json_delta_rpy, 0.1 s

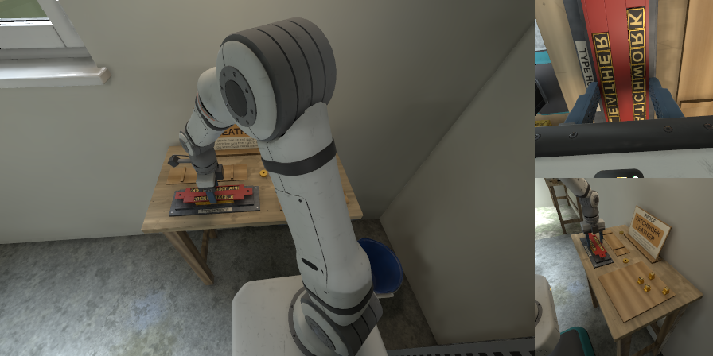R 446 270 846, 0 0 -100, 100 -4 0, 60. Camera 1 142 1419, 64 -7 -76, -11 -99 0

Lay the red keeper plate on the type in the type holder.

{"arm": {"position": {"x": 0.0, "y": -0.5, "z": -2.4}, "grip": 0.45}}
